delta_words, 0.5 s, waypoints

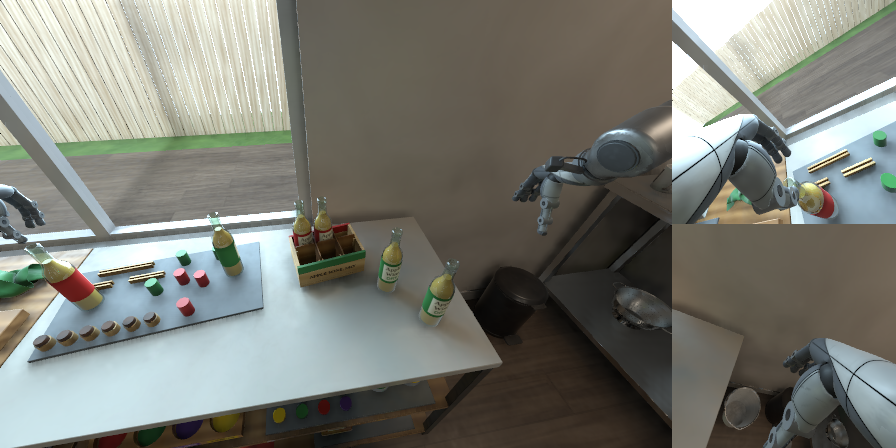R 439 355 462, -1 100 0, 22 0 98, 104, tips 9 -10 133, 25 112 135, 7 113 135, -11 113 131. L -702 387 437, 1 100 0, 39 0 -92, 43, tips 14 -21 134, 26 -80 135, 7 -80 136, -11 -43 71. Base. Camera 1488, 0 65 76, 100 0 0

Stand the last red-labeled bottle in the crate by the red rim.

R right 0t500500500i500500500r500500500 L left 25 down 22 near 7 ccw 2 tipleft 1 close 1t500501500m500500499r500500500 B500500500
